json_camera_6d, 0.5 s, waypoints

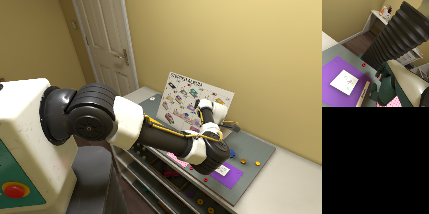R 194 233 874, 9 83 55, -71 44 -55, 10, tips 18 29 106, 18 64 107, 6 43 74, -10 40 66, -22 39 60. Base. Camera 1558, -8 -83 -56
{"arm": {"position": [0.194, 0.233, 0.874], "rotation": [0.699, 0.343, -0.627, -0.710, 0.438, -0.552], "gripper": 0.010, "thumb": [0.018, 0.029, 0.106], "index": [0.018, 0.064, 0.107], "middle": [0.006, 0.043, 0.074], "ring": [-0.010, 0.040, 0.066], "little": [-0.022, 0.039, 0.060]}, "base": [0.000, 0.000, 0.000]}

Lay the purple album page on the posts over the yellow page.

{"arm": {"position": [0.194, 0.233, 0.874], "rotation": [0.699, 0.343, -0.627, -0.710, 0.438, -0.552], "gripper": 0.009, "thumb": [0.018, 0.029, 0.106], "index": [0.018, 0.064, 0.107], "middle": [0.006, 0.043, 0.074], "ring": [-0.010, 0.040, 0.066], "little": [-0.021, 0.039, 0.060]}, "base": [-0.030, -0.057, 0.000]}
